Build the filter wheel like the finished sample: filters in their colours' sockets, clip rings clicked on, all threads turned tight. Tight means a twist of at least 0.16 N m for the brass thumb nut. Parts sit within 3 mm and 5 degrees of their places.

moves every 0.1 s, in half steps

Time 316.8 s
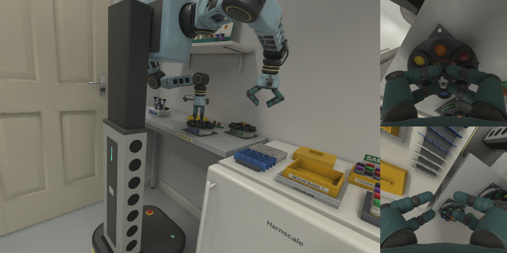C514 R577520440505599517404500528030t518477609i519523609m481522609r481477609e527450372 L519554500505600499511500599006t519512609i519489609m481487610r481513610e452507542

hold
Lm500513490r500487490
hold
Lr500487490
Lm500514489r500487489
hold
Lr500486489
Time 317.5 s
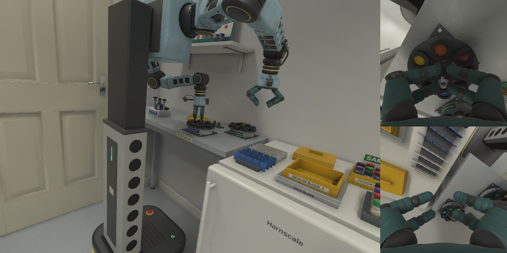C514 R577520440505599517404500528030t518477609i519523609m481522609r481477609e527450372 L519554500505600499511500599006t519512609i519489609m481487610r481513610e452507542

hold
Lm500515488
Lr500486489
L496500500
hold
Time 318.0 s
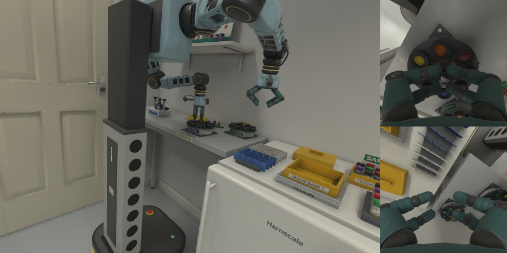C514 R577520440505599517404500528030t518477609i519523609m481522609r481477609e527450372 L519554501505600499511500599006t519512609i519489609m481489608r481511609e452507543

hold
L496500500
L496500498m500513490
L496504496
L496508498
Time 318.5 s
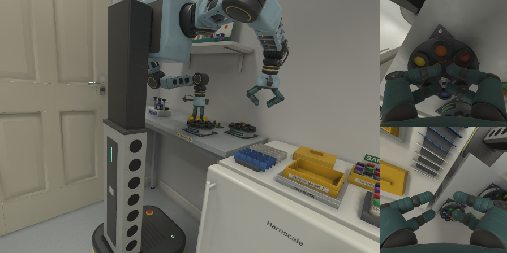C514 R577520440505599517404500528030t518477609i519523609m481522609r481477609e527450372 L519555500505600499511500599006t519512609i519489609m481489609r481511609e452508542

L496510498
L498512500
L498512500m500512491
L498514500
L498498500m500508494r500493495
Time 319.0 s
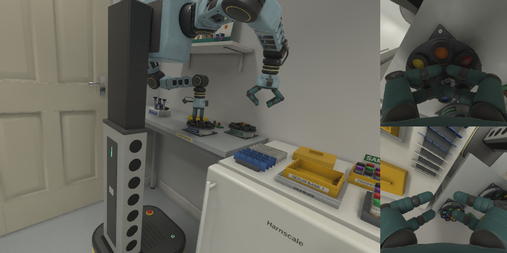C514 R577520440505599517404500528030t518477609i519523609m481522609r481477609e527450372 L519557500505600499511500599006t519512609i519489609m481494605r481505603e452508542

Lm500498502r500502502
Lm500494504r500506505
Lm500494504r500506504
Lr500505503
Lr500503502
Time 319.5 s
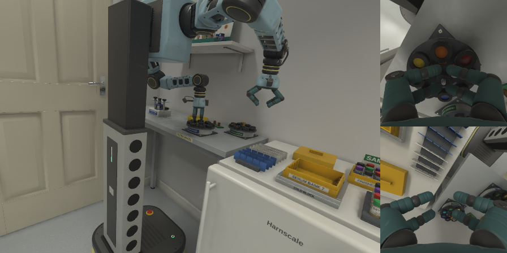C514 R577520440505599517404500528030t518477609i519523609m481522609r481477609e527450372 L519556500505600499511500599006t519512609i519489609m481489609r481511608e452508542

hold
L496498500r500500501
L498492498500502500500
L498488498
hold
hold
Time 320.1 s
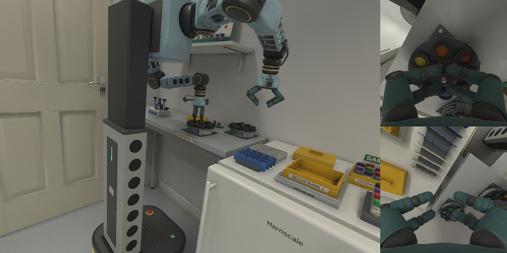C514 R577520440505599517404500528030t518477609i519523609m481522609r481477609e527450372 L519555500505600499512500599006t519512609i519489609m481488609r481512609e452508542

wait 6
L498500502
L498502504
L498506504
L498510502
L498512500
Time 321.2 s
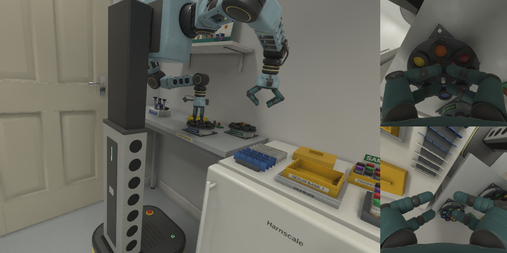C514 R577520440505599517404500528030t518477609i519523609m481522609r481477609e527450372 L519555500505600499512500599006t519512609i519489609m481488609r481512609e452507543

L498514500
L498514500
L498512500
hold
hold
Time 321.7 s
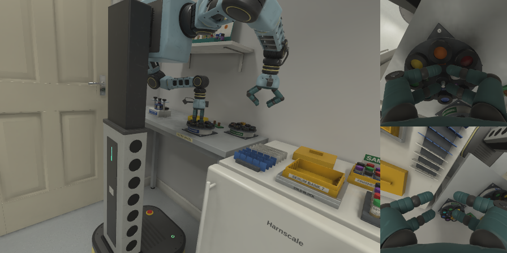C514 R577520440505599517404500528030t518477609i519523609m481522609r481477609e527450372 L519558500505600499512500599006t519512609i519489609m481488609r481512609e452508542

hold
R503490512500498500500t500503500i500498500m500498500r500502500 L493484509t500502500i500497500m500498500r500502500
R510484529502496500500t500505500i500495500m500495500r500505500 L488470521500498500500t500509500i500491500m500492500r500509500
R515492559502492498500t500505500 L476456548500496500500t500508500r500508500
R513512589504488498500t500505500i500495500m500495500r500505500 L462454575500494498500
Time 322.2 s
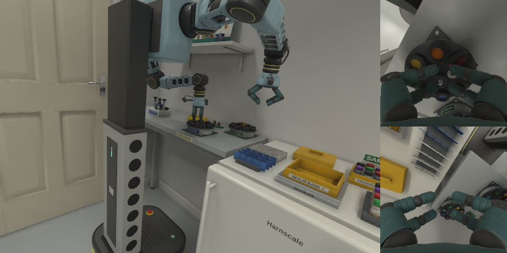C514 R578519443504598517404500527022t518481609i519519609m481519609r481481609e531450374 L518555503505600499511500599019t519518609i519483609m481483609r481517609e451508544

R501534614506484498500t500502499i500497499m500497499r500503499 L448458603500492498500
R486552628506482500500t500506496i500491495m500491495r500509495 L437464617500492498500
R465560631508480499500t500503498i500496498m500497498r500504498 L430468628500492498500
R446564627508480499500t500505497i500493496m500493496r500507496 L426470630500490500500
R428564620510478499500t500498503i500503503m500503503r500497503 L422472631502490500500
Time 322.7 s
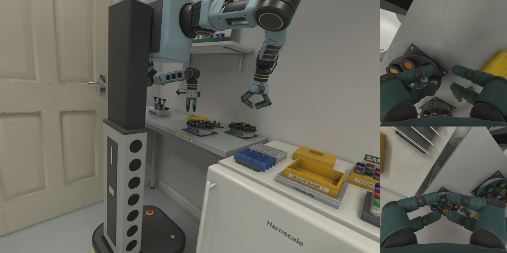C514 R577528466503598521401500515009t518487606i519512606m481512606r481488606e553449386 L507548524507600499506501600023t519520609i519480609m481480609r481520609e436505559

R415562613510480499500t500497503m500504503r500496503 L420472629502490498500
R402560608510480499500 L418472627502490498500
R392556603510480499500e575514612 L416470625502488498500e388442551
R384550600510480499500e568520617 L414468623502488498500
R379544594510482499500e558524626 L409468620502488498500
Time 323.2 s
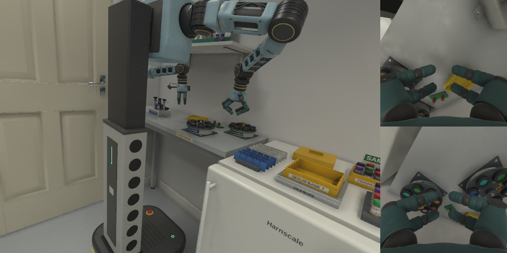C514 R560539488501597526400500502015t518484609i519515609m481516609r481484609e569451406 L492542549509600500498500600023t519520609i519480609m481480609r481520609e414495571

R373538589510482501500 L407464618502490498500
R368536581510484501500 L405462614502490496500
R370532575510484501500 L403460610500488496500
R375528566508486501500 L398456605500488496500
R386526555508488501500 L396452599500488496500
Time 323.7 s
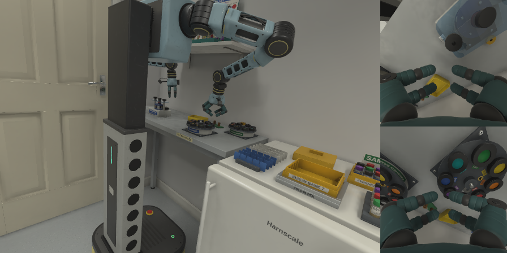C514 R536546504498595531400500491015t518484609i519516609m481516609r481484609e576460430 L474535571511599500491501600023t519520609i519480609m481480609r481520609e392472577

R401524546506492502500 L393448593502490496500
R422526532506494502500 L388444583502490496500
R444528523 L386442576502488496500
R465528513 L385440564504486496500e493294436
R480522504502498502500e494514521 L386442551504486496500
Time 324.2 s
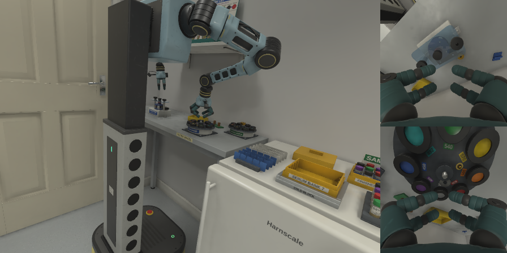C514 R522552511496594533401500487015t518484609i519516609m481516609r481484609e573469443 L453526588514599501484501599023t519520609i519480609m481480609r481520609e384427574

R492514501 L393448537504488496500
L401458522502490496500
L418474507
L436488497500494498500
R500500498 L457502493
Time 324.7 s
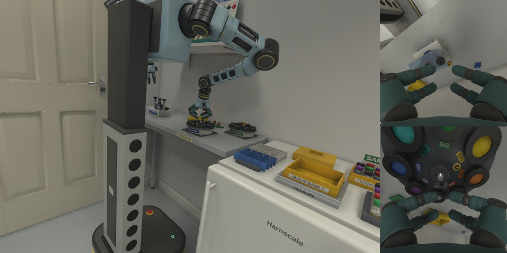C514 R520554512495594534401500487015t518484609i519516609m481516609r481484609e573470445 L436518593517598504478500598023t519520609i519480609m481480609r481520609e381410560

L475508494
L490510495
hold
L498502496
hold
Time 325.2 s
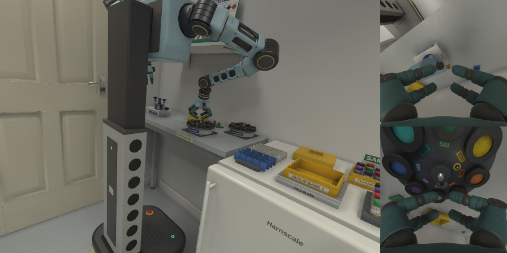C514 R521554512495594534401500487015t518484609i519516609m481516609r481484609e573470445 L432520592517598503477501597023t519520609i519480609m481480609r481520609e381410559

hold
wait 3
L502498496
R502500496 L504498496
hold
hold
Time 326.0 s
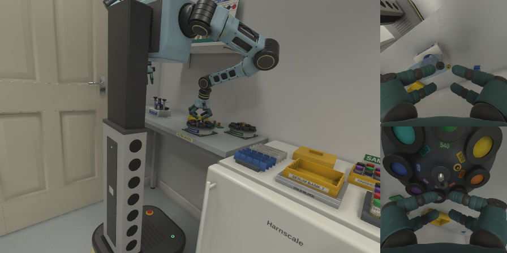C514 R521554511495594534401500487015t518484609i519516609m481516609r481484609e573470445 L433520592517598504477500597023t519520609i519480609m481480609r481520609e381410559

hold
R500498498
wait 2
R504504500502506500500
R506508502504510500500
R506516502504510500500
R504520500
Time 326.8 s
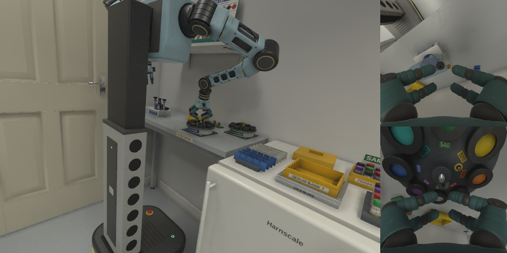C514 R521555512496594535400500490015t518484609i519516609m481516609r481484609e573471444 L433520592517598504477501597023t519520609i519480609m481480609r481520609e381410559

R502520500
R500518498
R500512498
hold
hold
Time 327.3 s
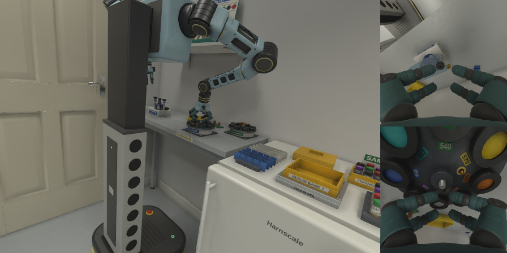C514 R522558512497593536400500491015t518484609i519516609m481516609r481484609e572472444 L433520592517598504477501597023t519520609i519480609m481480609r481520609e381410559

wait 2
R500502498
R500504498
R500506498
hold
R500504496
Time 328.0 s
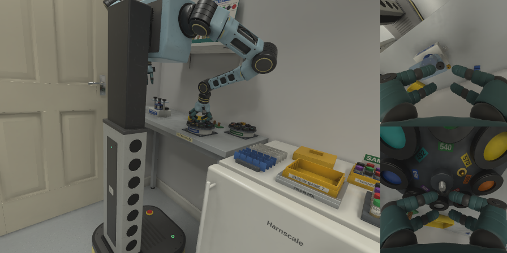C514 R522559512497593536400500491015t518484609i519516609m481516609r481484609e572473444 L433520592517598504477501597023t519520609i519480609m481480609r481520609e381410559

R500504496
R500504498
Ri500501500
hold
R500502498
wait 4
Rt500501500i500499500m500499500r500501500
Rt500502499i500497499m500497499r500504498
Rt500503498i500496498m500496498
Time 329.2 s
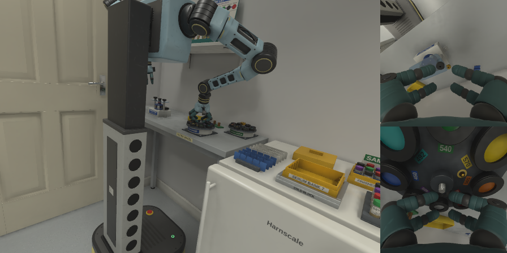C514 R522559512497593535400500491014t518485609i519515609m481515609r481485609e572473444 L433520592517598504477501597023t519520609i519480609m481480609r481520609e381410559

Ri500496498m500496498r500504498
hold
Rt500502500
R500500498
R500498498
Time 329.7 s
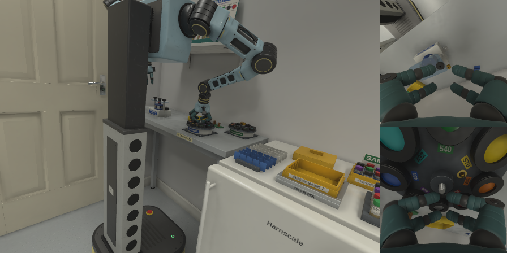C514 R522559512497593536400500491008t518487608i519512607m481512607r481489607e572473444 L433520592517598504477501597023t519520609i519480609m481480609r481520609e381410559

R500494498i500500501m500500501r500500501
R500488498i500500501
R500482498
R500476498t500499502i500502502m500502502r500499502
Rt500501500i500499500m500499500r500501500
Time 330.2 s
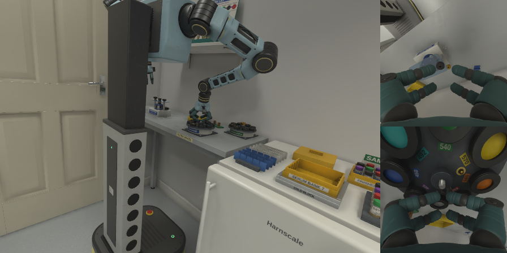C514 R522557512497593536400500491008t518488608i519512608m481512608r481489608e572472444 L433520592517598504477501597023t519520609i519480609m481480609r481520609e381410559

R500488498i500497499m500497499r500503499
Rt500501501i500500501m500500501r500500501
Rt500500501i500500501m500500501r500499501
Rt500500501
R498504498498494500500
R496510500498488500500
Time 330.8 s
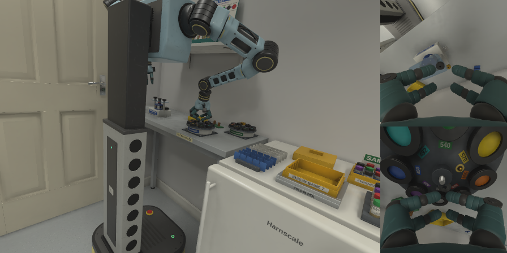C514 R522556512497593535400500491007t518488609i519511609m481511609r481489609e572471444 L433520592517598504477501597023t519520609i519480609m481480609r481520609e381410559

R494514500496480498500
R494516498494478498500
R496514498496480498500
R496514496
hold
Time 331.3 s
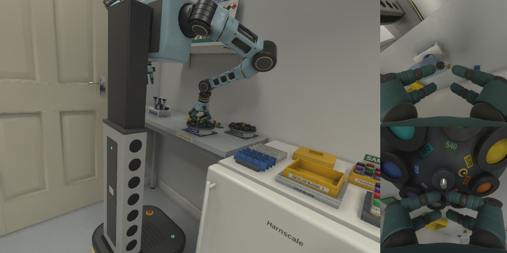C514 R521559512493594532402500479006t518488609i519511609m481511609r481489609e572471447 L433520592517598504477501597023t519520609i519480609m481480609r481520609e381410559

hold
hold
R498502496
R498502494i500501501
R497502492
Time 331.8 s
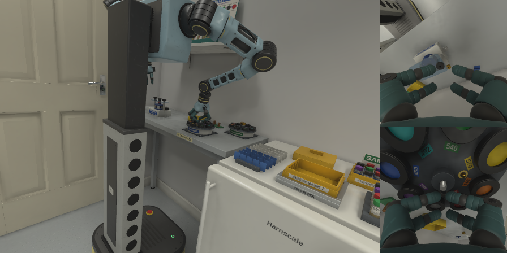C514 R520559512493595532403500478006t518489609i519511608m481511609r481489609e572471447 L433520592517598504477501597023t519520609i519480609m481480609r481520609e381410559

R497502492
R497502492
R498502494t500499501
hold
R500500496i500502502
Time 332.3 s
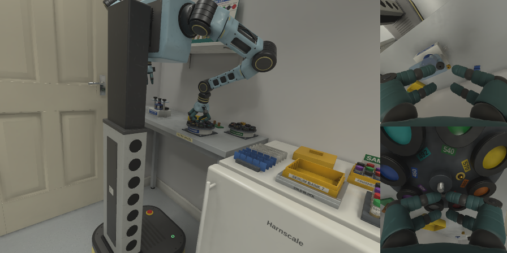C514 R520559511493595532403500478006t518489609i519511608m481511609r481489609e572471447 L433520592517598504477501597023t519520609i519480609m481480609r481520609e381410559

R500496498
R500490498
R500486498t500499501
R500486498500500500500
Rt500501500i500499499
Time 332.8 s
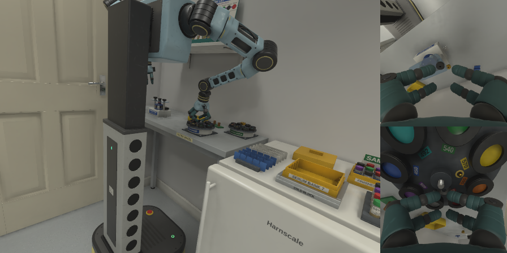C514 R520557511493595532402500478008t518488610i519512610m481511609r481489609e573471447 L433520592517598504477501597023t519520609i519480609m481480609r481520609e381410559

R500494498t500501499
hold
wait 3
Rt500496500i500504500m500504500r500496500
hold
Rt500496500
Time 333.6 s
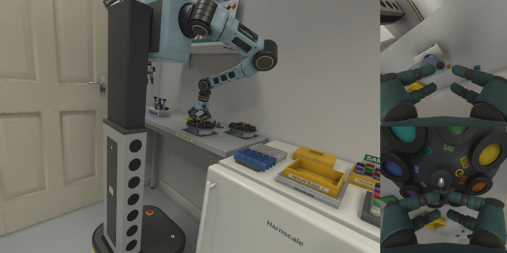C514 R520557511493595532403500478011t518486609i519514609m481514609r481486609e573470447 L433520592517598504477501597023t519520609i519480609m481480609r481520609e381410559

hold
R498500498500494500500
R494504498498472500500
R492506501498458498500
R494508500498462498500
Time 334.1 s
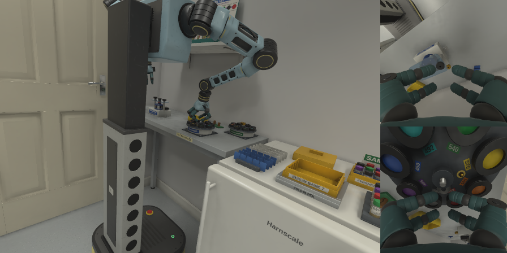C514 R519558511489595530406500465015t518484609i519515609m481515609r481485609e573469448 L433520592517598504477501597023t519520609i519480609m481480609r481520609e381410559

R496510498498476500500
R498508498
R500508496
R500508496
R500508498
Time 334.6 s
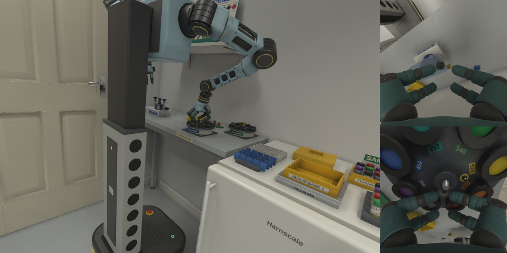C514 R519559512487595528409500458015t518484609i519515609m481515609r481485609e573468450 L433520592517598504477501597023t519520609i519480609m481480609r481520609e381410559

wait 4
Rr500499502
Rm500501501
hold
hold
R500502498502506500500
R502502498502510500500t500500501m500501502r500499503
R502502498502510500500
